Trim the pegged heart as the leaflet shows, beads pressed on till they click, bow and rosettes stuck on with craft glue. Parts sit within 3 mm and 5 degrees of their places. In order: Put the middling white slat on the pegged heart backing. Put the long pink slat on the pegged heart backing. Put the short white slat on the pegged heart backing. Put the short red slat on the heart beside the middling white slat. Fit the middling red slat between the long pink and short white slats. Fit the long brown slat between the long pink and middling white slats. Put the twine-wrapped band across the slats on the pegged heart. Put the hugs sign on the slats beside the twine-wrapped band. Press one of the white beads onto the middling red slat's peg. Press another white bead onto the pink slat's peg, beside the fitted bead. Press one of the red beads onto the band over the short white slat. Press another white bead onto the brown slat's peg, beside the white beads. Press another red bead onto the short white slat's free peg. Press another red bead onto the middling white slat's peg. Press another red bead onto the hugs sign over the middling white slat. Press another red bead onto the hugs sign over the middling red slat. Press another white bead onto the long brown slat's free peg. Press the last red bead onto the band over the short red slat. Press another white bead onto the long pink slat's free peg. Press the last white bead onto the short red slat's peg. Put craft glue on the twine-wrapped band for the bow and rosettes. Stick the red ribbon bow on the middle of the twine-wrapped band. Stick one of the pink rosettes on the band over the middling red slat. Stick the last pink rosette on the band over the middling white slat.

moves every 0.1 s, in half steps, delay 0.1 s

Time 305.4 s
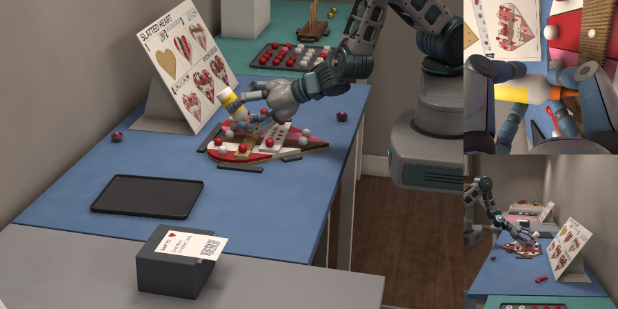C524 R506677703417547529508562422046t500462657i524500657m500526657r460500657e585584681

R499484497i488503495m503488496r512503497
R496480479492504503500i488503495m503488495r512503497e502486490
R490486449483510506500i488503495m503488495r512503497e494494467
R486498432477512508500i488503495m503488495r512503497e486506454
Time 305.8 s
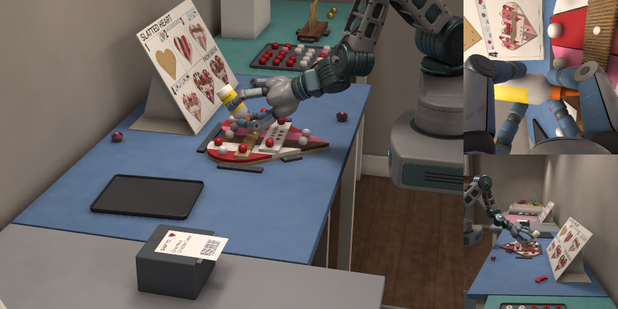C524 R506674702417547529507561421046t500462657i524500657m500526657r460500657e586582681

R485506434479512509500i488503495m503488495r512503496e483510452
R491512453485510505500i488503495m503488495r512503496e478516457
R494516476i488503495m503488495r512503496e480516470
R498516495497502501500i488503495m503488495r512503497
